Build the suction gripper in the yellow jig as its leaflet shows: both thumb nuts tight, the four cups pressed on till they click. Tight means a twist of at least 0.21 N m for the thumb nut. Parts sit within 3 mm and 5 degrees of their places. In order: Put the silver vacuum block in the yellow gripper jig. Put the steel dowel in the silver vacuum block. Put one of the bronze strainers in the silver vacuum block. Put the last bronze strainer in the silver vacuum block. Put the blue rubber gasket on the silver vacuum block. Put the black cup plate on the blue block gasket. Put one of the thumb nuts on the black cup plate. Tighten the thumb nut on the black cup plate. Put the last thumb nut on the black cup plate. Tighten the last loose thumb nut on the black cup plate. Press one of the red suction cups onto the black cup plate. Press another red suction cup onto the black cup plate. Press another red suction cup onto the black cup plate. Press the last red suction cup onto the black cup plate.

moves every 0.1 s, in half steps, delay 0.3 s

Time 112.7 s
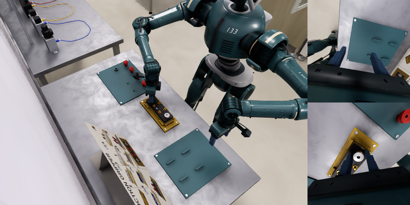C552 R498746449499600500502500600035e484686523 L570721375500600500418500442069e645659372

R500502500500386500500
R500500500500390500479
R500500500500414500500
R500500500500442500500
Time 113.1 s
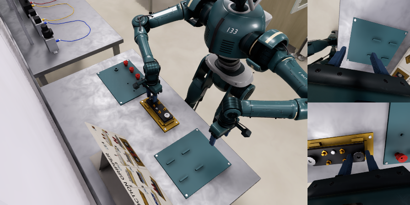C552 R498746449500600500426500567035e483683522 L570721375500600500418500442069e645659372

R500500500500472500500
R500500500500492500500
hold
hold
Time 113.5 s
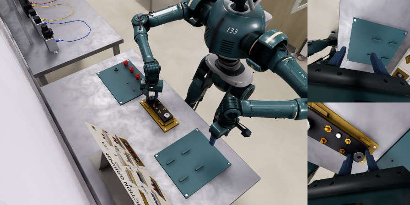C552 R498746449500600500400500509035e483681522 L570721375500600500418500442069e645659372

hold
hold
R500500500500546500500
R500500500500594500500
R500500500500612500500
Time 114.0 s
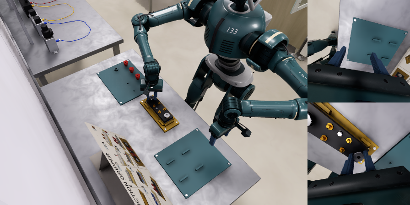C552 R498746449500600500400500506027e483681522 L570721375500600500418500442069e645659372

R500500500500614500500
R500500500500614500500
R500500500500614500500
R500500500500614500500
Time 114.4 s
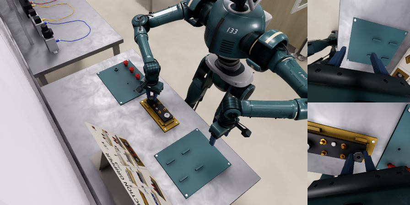C552 R498746449500600500418500557027e483682522 L570721375500600500418500442069e645659372

R500500500500614500500
R500500500502614500500
R500500500502614500500
R500500500502612500500
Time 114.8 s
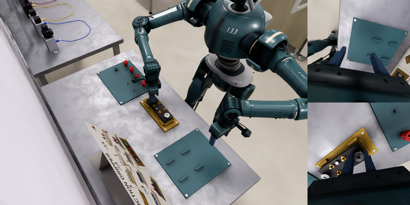C552 R498746449500600500489500599027e484685523 L570721375500600500418500442069e645659372

R500500500502614500500
R500500500502614500500
R500500500500614500500
R500500500500614500500
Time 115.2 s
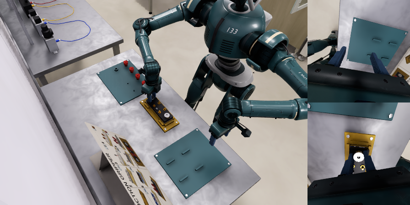C552 R498746449500600500567500574027e485688523 L570721375500600500418500442069e645659372

R500500500500614500500
R500500500500614500500
R500500500502614500500
R500500500502614500500
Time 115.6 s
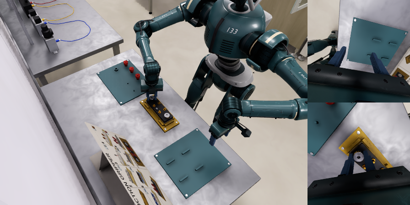C552 R498746449500600500600500498027e486692523 L570721375500600500418500442069e645659372

R500498500500614500500
R500498500500612500500
R502498500500612500500
R502498500500614500500
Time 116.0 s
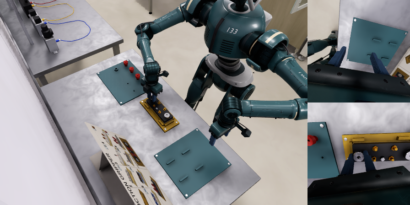C552 R498746449500600500564500424027e487696523 L570721375500600500418500442069e645659372

R500498500500614500500
R500498498500614500500
R500498498500610500500
R500498498500586500500e516524496
